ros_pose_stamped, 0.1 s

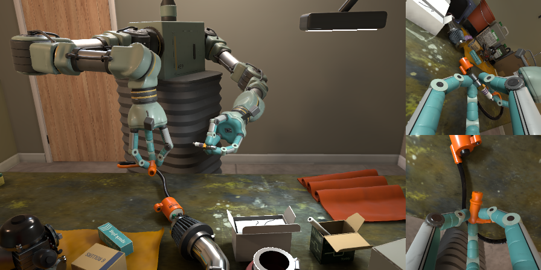R 354 -495 939, 9 -2 -100, -95 -30 -7, 14, tips 0 -13 145, 14 9 145, -14 7 144. L 471 -405 968, 4 -97 -24, -14 -24 96, 7, tips 0 18 146, 8 -5 143, -5 -5 144. Camera 846 -996 1240, -53 78 -32, 83 55 -2
right_pose: {position: {x: 0.3542, y: -0.4947, z: 0.9395}, orientation: {x: -0.805, y: 0.592, z: -0.042, w: 0.015}}
right_gripper: {position: 0.0145}
right_thumb: {thumb_x: 0.0000, thumb_y: -0.0135, thumb_z: 0.1445}
right_index: {index_x: 0.0143, index_y: 0.0091, index_z: 0.1450}
right_middle: {middle_x: -0.0137, middle_y: 0.0068, middle_z: 0.1444}
left_pose: {position: {x: 0.4707, y: -0.4051, z: 0.9681}, orientation: {x: 0.785, y: -0.040, z: 0.059, w: 0.615}}
left_gripper: {position: 0.0074}
left_thumb: {thumb_x: 0.0000, thumb_y: 0.0183, thumb_z: 0.1456}
left_index: {index_x: 0.0079, index_y: -0.0051, index_z: 0.1428}
left_middle: {middle_x: -0.0051, middle_y: -0.0055, middle_z: 0.1437}

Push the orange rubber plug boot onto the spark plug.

right_pose: {position: {x: 0.3347, y: -0.4592, z: 0.9559}, orientation: {x: -0.905, y: 0.421, z: -0.030, w: 0.056}}
right_gripper: {position: 0.0113}
right_thumb: {thumb_x: 0.0000, thumb_y: 0.0075, thumb_z: 0.1315}
right_index: {index_x: -0.0146, index_y: -0.0088, index_z: 0.1221}
right_middle: {middle_x: 0.0150, middle_y: -0.0070, middle_z: 0.1235}
left_pose: {position: {x: 0.4542, y: -0.4108, z: 0.9633}, orientation: {x: 0.802, y: -0.047, z: 0.043, w: 0.594}}
left_gripper: {position: 0.0000}
left_thumb: {thumb_x: -0.0010, thumb_y: -0.0065, thumb_z: 0.1307}
left_index: {index_x: 0.0047, index_y: 0.0040, index_z: 0.1396}
left_middle: {middle_x: 0.0059, middle_y: 0.0146, middle_z: 0.1307}
